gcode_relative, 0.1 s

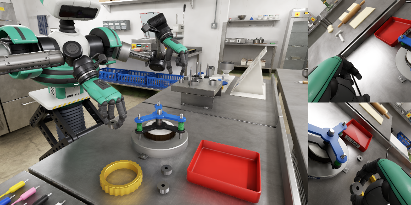R 502 -159 115, -1 1 -100, 98 17 0, 23, tips 15 26 124, 24 65 125, 7 64 126, -10 42 59, -21 41 53. L 521 183 212, 3 0 -100, -100 1 -3, 22, tips 15 -21 124, 15 -71 125, 6 -44 74, -10 -41 66, -21 -39 59. Base. Camera 905 -506 369, -55 76 -35, 81 58 0

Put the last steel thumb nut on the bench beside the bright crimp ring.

T1 G91 G1 X0.5 Y0.3 Z-21.0 A0.0 B0.0 C0.0 S7.5
T2 G91 G1 X5.7 Y-19.8 Z-6.4 A0.0 B0.0 C0.0 S22.9
T2 M100 (thumb) 0.0 -1.2 -0.2
